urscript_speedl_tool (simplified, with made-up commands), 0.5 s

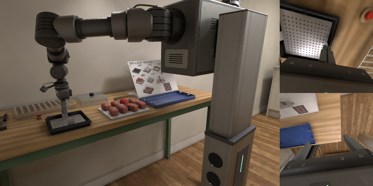R 424 74 1372, 0 100 0, 80 0 60, 110. L -405 309 844, 0 100 -1, -55 1 83, 2. Base. Camera 1237, 0 25 97, 100 2 0

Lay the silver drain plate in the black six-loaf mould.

right: speedl(in_tool([0.000, 0.000, 0.000, 0.00, 0.00, 0.00]), a=5)
right: rq_move(0)
left: speedl(in_tool([0.000, -0.001, 0.002, -0.01, 0.00, 0.00]), a=5)
left: rq_move(223)
set_base([0.000, 0.000, 0.000])
